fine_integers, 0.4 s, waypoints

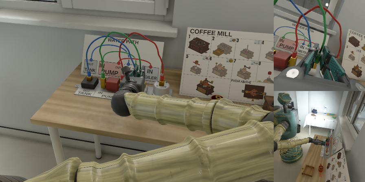R 744 -409 136, 99 -15 -5, -15 -99 5, 15. Camera -114 -459 619, 83 6 -55, 8 -100 1
74354,-40936,13589,21798,-1126,20654,1500

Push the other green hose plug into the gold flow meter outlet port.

78026,-41134,13059,21458,-1507,21429,0
